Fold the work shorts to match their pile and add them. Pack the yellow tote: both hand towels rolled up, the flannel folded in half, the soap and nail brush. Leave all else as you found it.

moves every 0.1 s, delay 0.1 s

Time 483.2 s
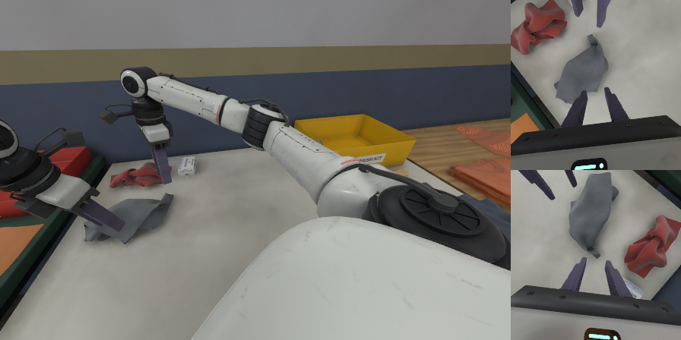C535 R431590365493600497438498578046e505542346 L415593324509596527595500470042e419527231 E443536

R498504500501482499500 L500505502501501500500
R499504500501482499500 L499504502
R499505500501482499500 L499504502500502500500
R499505501501483499500 L500505501
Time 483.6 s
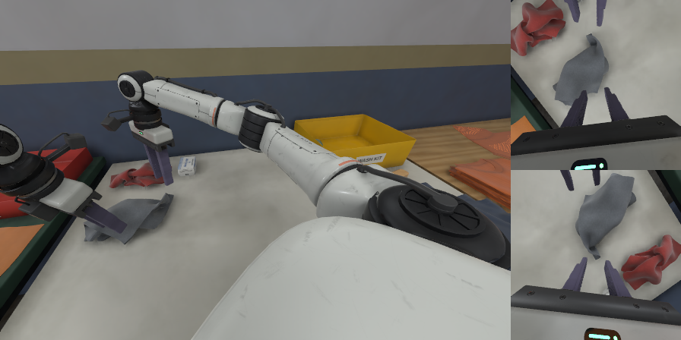C535 R431592365496600497419498558043e503542346 L415595325509596528595500468042e419529231 E443536

R498505500501483500500 L500505501501501499500
R498504500501482500505 L500505502501501499500
R499504500501482499500 L499504502501501500500
R498505500501483499500e497497499 L500504502
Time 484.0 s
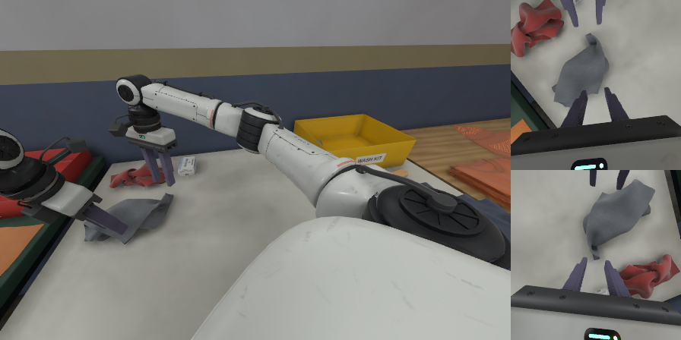C535 R430595366497600498406498535043e502543345 L415597325511595529594499466042e419531232 E443536

R498505500501483499500 L499505501500501500500
R498504501501482500497 L500505501500502500500
R499504500501482500500 L499504501
R499505500501484499500 L500505501501501500500
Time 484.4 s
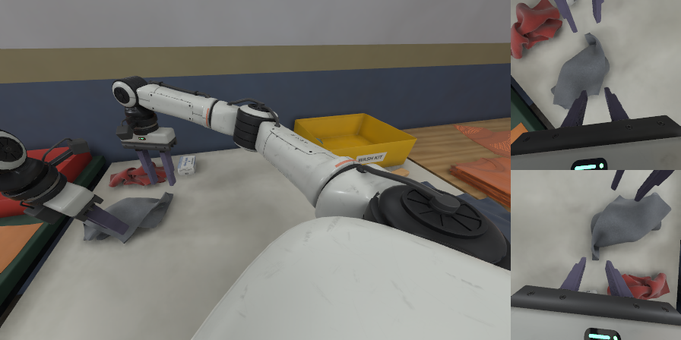C535 R429595366499600499400499508048e501541344 L415598326511595529593500464042e420532233 E443536

R499509500501490499500 L500508502e500501501
R499512500 L499510501
R500513500 L500510501
R500514500 L501511501
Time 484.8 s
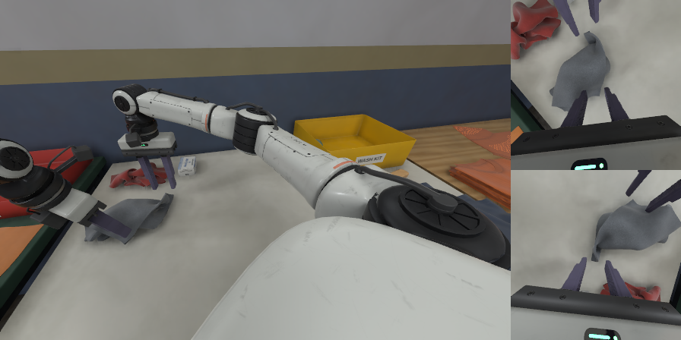C535 R429600366500600500400500492045e500543344 L415602327511595530593500463042e420534233 E443536

R500514500 L501511501
R500513500 L500511501
R500513500 L500511501
R499513500 L500511502
